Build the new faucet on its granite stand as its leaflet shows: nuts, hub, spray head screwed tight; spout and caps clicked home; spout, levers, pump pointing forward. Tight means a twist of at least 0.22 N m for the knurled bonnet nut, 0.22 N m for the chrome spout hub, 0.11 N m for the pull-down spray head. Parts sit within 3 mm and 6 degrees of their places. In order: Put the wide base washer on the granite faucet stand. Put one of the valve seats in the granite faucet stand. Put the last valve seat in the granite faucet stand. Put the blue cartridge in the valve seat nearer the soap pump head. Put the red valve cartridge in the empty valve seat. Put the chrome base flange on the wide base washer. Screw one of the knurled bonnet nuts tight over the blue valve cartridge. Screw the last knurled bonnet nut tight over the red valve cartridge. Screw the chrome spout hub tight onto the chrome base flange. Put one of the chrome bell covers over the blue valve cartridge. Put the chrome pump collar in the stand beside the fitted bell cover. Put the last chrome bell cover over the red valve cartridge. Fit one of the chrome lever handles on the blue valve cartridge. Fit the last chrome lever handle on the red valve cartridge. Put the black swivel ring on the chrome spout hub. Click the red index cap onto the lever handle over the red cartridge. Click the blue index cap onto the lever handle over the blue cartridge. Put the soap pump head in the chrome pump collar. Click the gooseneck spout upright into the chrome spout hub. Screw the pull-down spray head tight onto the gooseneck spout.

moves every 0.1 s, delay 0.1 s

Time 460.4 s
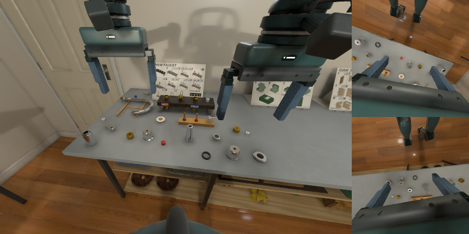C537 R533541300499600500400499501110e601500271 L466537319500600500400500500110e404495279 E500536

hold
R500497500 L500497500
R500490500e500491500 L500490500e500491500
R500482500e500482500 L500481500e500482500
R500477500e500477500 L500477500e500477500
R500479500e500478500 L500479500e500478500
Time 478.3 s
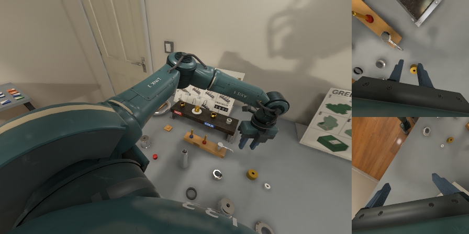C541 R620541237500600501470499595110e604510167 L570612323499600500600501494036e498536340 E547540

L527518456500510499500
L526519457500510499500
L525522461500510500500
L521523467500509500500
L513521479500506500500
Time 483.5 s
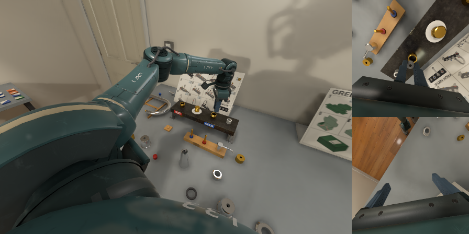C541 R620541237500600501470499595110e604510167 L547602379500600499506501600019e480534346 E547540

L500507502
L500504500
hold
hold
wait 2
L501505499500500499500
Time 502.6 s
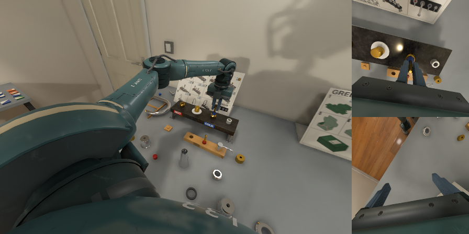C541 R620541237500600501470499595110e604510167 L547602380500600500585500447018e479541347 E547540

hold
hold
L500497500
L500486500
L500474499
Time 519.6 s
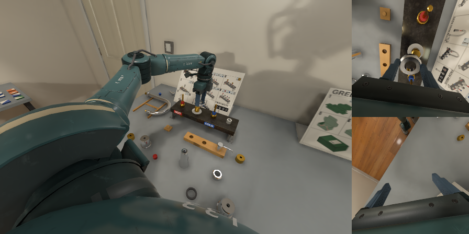C541 R620541237500600501470499595110e604510167 L527598389499600499558501581055e464538349 E547540

L499512504
L501508500
hold
hold
hold
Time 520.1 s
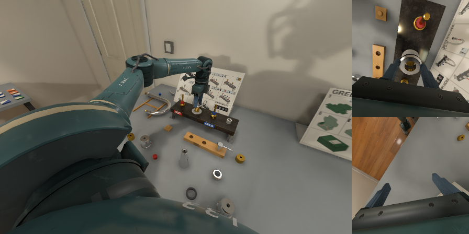C541 R620541237500600501470499595110e604510167 L525603393499600500553501585055e465541349 E547540

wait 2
L500506500
L500513500500500499500
L500520500
L500521500
L500518500
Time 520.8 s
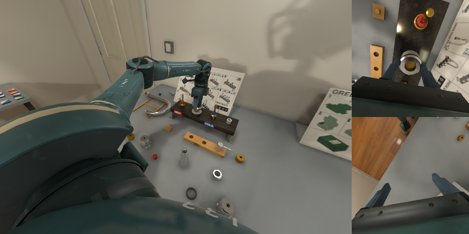C541 R620541237500600501470499595110e604510167 L525608393500600500553500585055e465543350 E547540

L500513500
L500507500
L500502500
hold
hold
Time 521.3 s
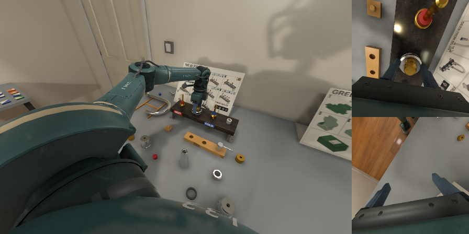C541 R620541237500600501470499595110e604510167 L526613393500600500553500585055e466545350 E547540

L500501500500500500519
hold
hold
hold
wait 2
L500493500
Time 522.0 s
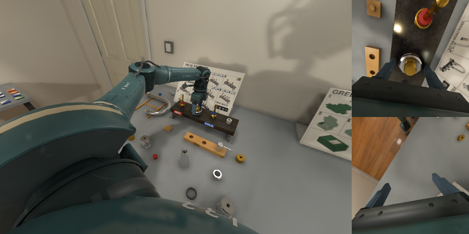C541 R620541237500600501470499595110e604510167 L526614393500600500553500585074e466545350 E547540

L500481500
L501472495
L502471485500501500500
L503477472500503500492
L505485459500504500500e484489500
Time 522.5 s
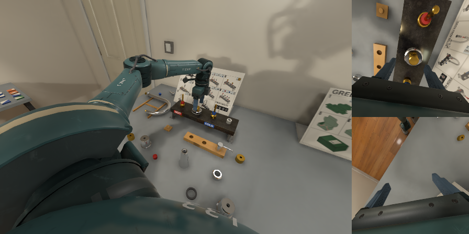C541 R620541237500600501470499595110e604510167 L526603389500600500554500584074e463541350 E547540

L506491450500504500500e484489499
L507495448500504500492e488493499
L509499448499504500500
L514503449499504500497
L520507450499504500500
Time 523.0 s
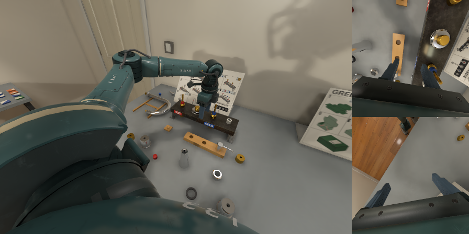C541 R620541237500600501470499595110e604510167 L530599363500600501560499580055e457537349 E547540

L525510454499504500500
L530514458499504500500
L534517464500504500500
L537520468500504500500
L539521473500504500500e543508492
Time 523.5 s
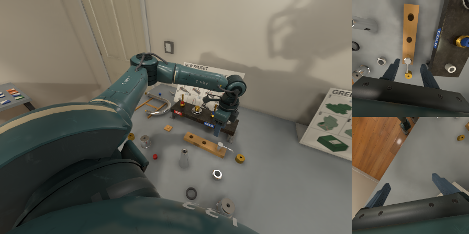C541 R620541237500600501470499595110e604510167 L545606341500600500566500575055e470539349 E547540

L540524475500504500500e544510489
L541526477500505499500e544513486
L537528479500504499500e540514484
L532529482500504500500e533517484
L523526487500503500500e526516486
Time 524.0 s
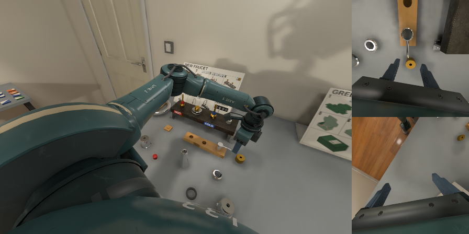C541 R620541237500600501470499595110e604510167 L566619329500600500571500570055e492545343 E547540

L512521493
L504514498500501499500
L501510500
L500505500
hold
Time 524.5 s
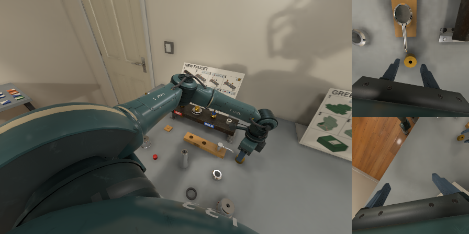C541 R620542237500600501470499595110e604510167 L570629326500600500573500568055e500551339 E547540

hold
hold
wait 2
L500510501
L500520501
L500521500
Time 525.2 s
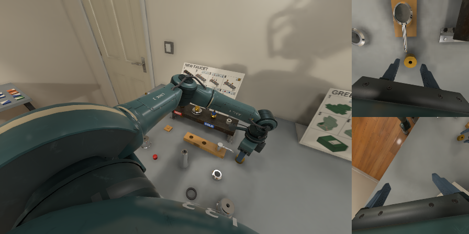C541 R620542237500600501470499595110e604510167 L570630326500600500573500568055e500552339 E547540

L501513500
L500506500
hold
hold
L500500500500500500492
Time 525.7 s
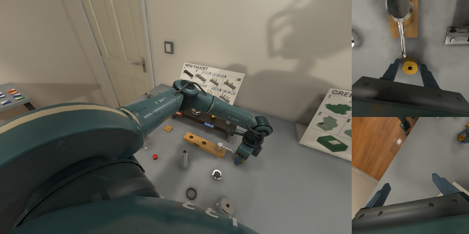C541 R620542237500600501470499595110e604510167 L570636326500600500573500568055e501556337 E547540

hold
hold
L500500500500500500492
hold
L500500500500500500492
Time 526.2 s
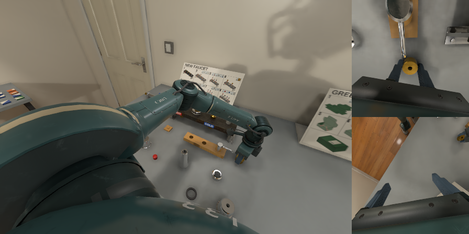C541 R620542237500600501470499595110e604510167 L570636326500600500573500568039e501556337 E547540

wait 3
L500500500500500500492
hold
hold
L499485503500498500500
L497470508500495500500
L492459518500492500500
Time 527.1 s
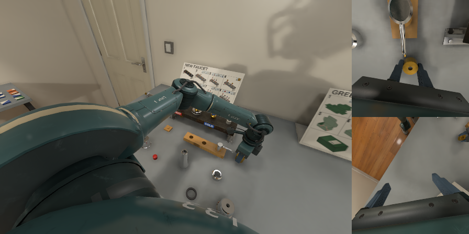C541 R620542237500600501470499595110e604510166 L570632327500600500572500570036e500555338 E547540

L488458527500490500500
L485458534500489500500
L484461538500490500500
L483463539500490500500
L483464540500489501500
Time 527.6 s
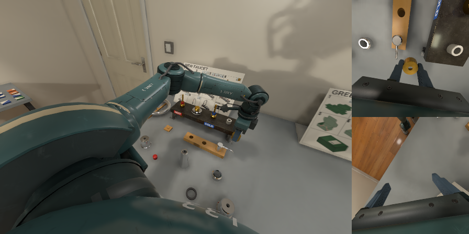C541 R620542237500600501470499595110e604510167 L563612343501600500558499581036e490544344 E547540

L483465541500489501500
L483467541500490500500
L482468542500490500500
L481468542500489500500
L482472542500489500500
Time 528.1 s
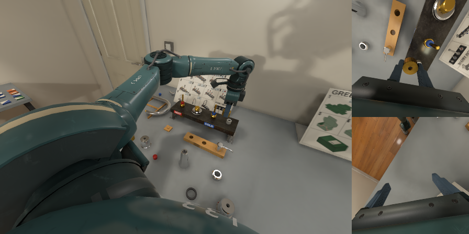C541 R620542237500600501470499595110e604510167 L554594365500600500541500591036e481537346 E547540

L483478539501491500500
L488491528501494500500
L493502517501496500500
L497508508
L499507503500499500500
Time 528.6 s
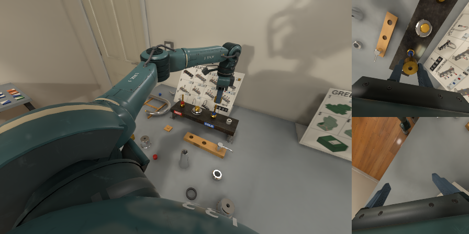C541 R620542237500600501470499595110e604510167 L547588380500600501530499596036e479534347 E547540

L500504500
hold
hold
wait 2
L500506499500500501500
L500512499
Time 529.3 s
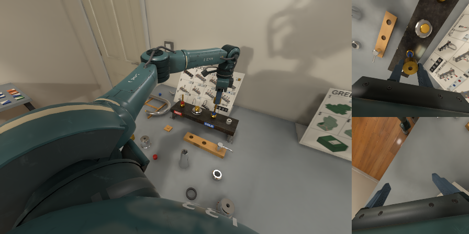C541 R620542237500600501470499595110e604510167 L547589380500600500529499596036e479535347 E547540

L500517499
L499519500
L499523500
L500525500
L500526500
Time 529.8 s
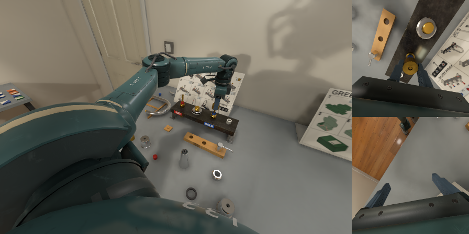C541 R620542237500600501470499595110e605510167 L547600380499600500529500596036e479539347 E547540

L500523500
L500518500e503505500
L501511500
L500505500
hold
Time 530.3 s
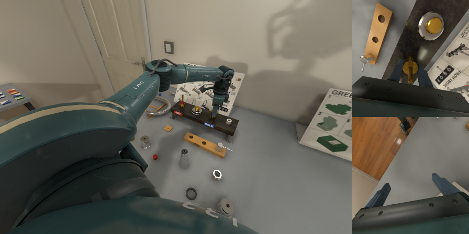C541 R620542237500600501470499595110e604510167 L547609380500600500529500596036e480543347 E547540

hold
L500502500500522500500
L500502500500545500500
L500502500500555500500
L500502500500556500500
L500502500500557500500
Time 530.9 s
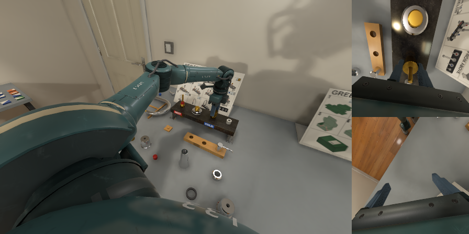C541 R620542237500600501470499595110e605510167 L547609380500600501572500570036e480544347 E547540

L500502500500557500500
L500502500500557500500
L500502500500556500500
L500502500500557500500
L500502500500557500500
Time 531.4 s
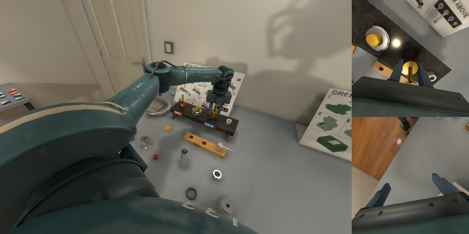C541 R620542237500600501470499595110e605510167 L547609380500600501597500477036e480545347 E547540

L500501500500557500500
L500501500500557500500
L500501500501556500500
L500501500501556500500
L500501500500556500500e500498500
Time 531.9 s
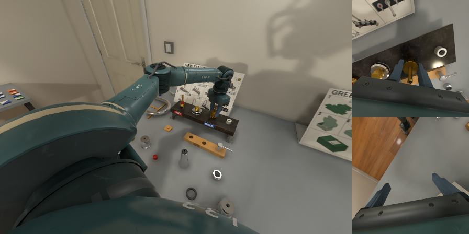C541 R620542237500600501470499595110e604510167 L547609380500600500531500405036e479546347 E547540

L500501500501556501500
L500501500501556500500
L500501500500557500500
L500501500500557500500
L500501500501555500500
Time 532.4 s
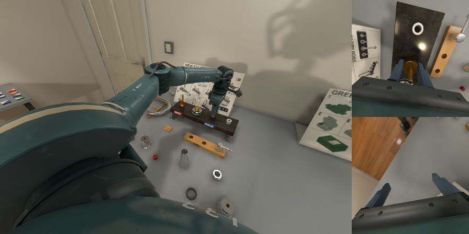C541 R620542237500600501470499595110e604510167 L547609380500600500435500424036e480546347 E547540

L500501500501555500500
L500501500500556500500
L500501500500556500500
L500501500500556500500
L500501500500556500500
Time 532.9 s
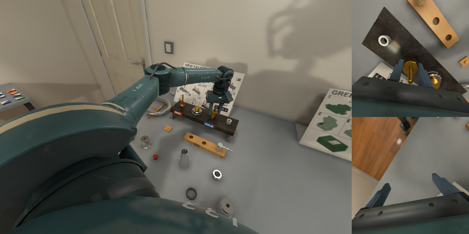C541 R620542237500600501470499595110e605510167 L547609380500600500401500513036e480546347 E547540

L500501500500552500500
L500501500500533500500
L500501500500513500500
hold
hold
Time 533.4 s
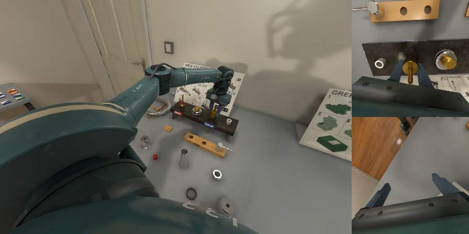C541 R620542237500600501470499595110e605510167 L547609380500600500433500574036e480547347 E547540

L500501500500500500510
hold
hold
hold
L500499500500496500500
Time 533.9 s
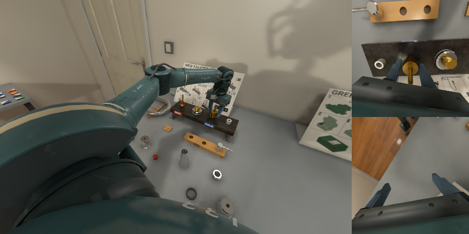C541 R620542237500600501470499595110e604510167 L547610379500600500433500575046e480547347 E547540

L500499500500478500500
L500500500500458500500
L500500500500447500500e500495501
L500500500500445500500
L500499500501445500500
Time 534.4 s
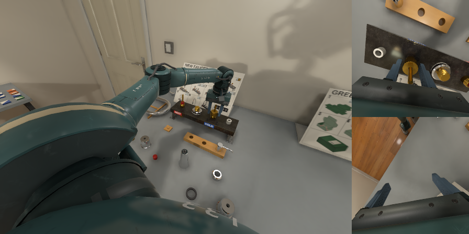C541 R620542237500600501470499595110e604510167 L547609379500600500406500533046e480546347 E547540

L500500500500445500500
L500501500500445500500
L500501500500445500500
L500500500500444500500
L500500500500445499500
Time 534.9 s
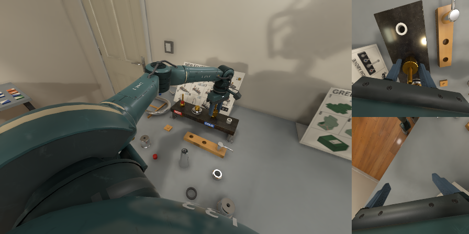C541 R620541237500600501470499595110e604510167 L547609379500600500421500439046e480545347 E547540

L500500500500446499500
L500500500500445500500
L500500500500445500500
L500500500500444500500
L500500500500445500500
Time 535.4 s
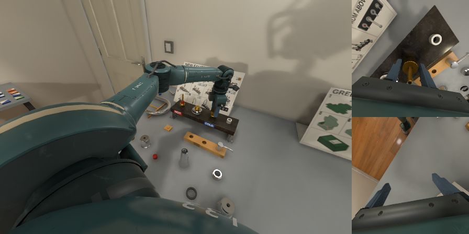C541 R620541237500600501470499595110e604510167 L547609379500600500509500400046e479545347 E547540

L500500500500445500500
L500500500500445500500e502497501
L500500500500445500500
L500500500500446500500
L500500500500445500500
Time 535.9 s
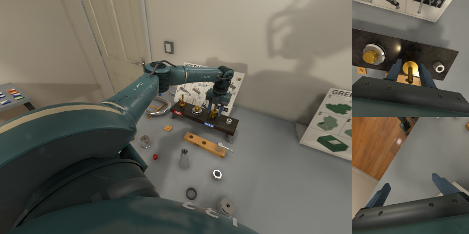C541 R620542237500600501470499595110e604510167 L547609379500600501589500454046e480545347 E547540

L500500500500445500500
L500500500500444500500
L500500500500445500500
Re500501500 L500500500500449500500e501496500
L500500500500467500500
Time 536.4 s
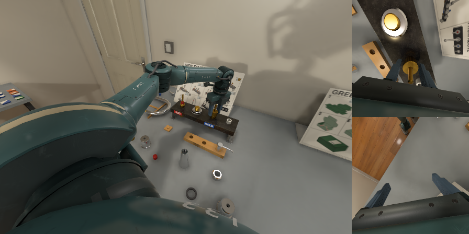C541 R620542237500600501470499595110e604510167 L547609379500600501587500549046e480545347 E547540

hold
hold
L500500500500500500492
hold
hold
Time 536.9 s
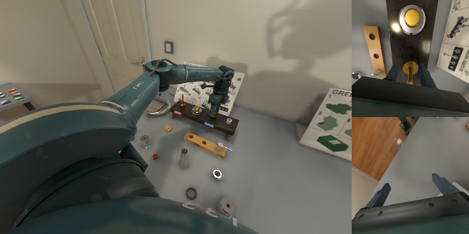C541 R620541237500600501470499595110e604510167 L547609379499600501569500572044e480543347 E547540

L500500500500500500492
hold
hold
L500500500500504500500
L500500500500522500492
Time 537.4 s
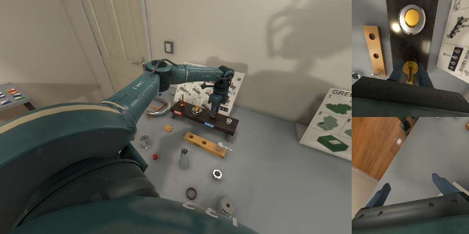C541 R620541237500600501470499595110e604510167 L547609379499600501569500572036e480543347 E547540

L500500500500542500500
L500500500500553500500
L500500500500555500500
L500500500500555500500
L500500500500555500500
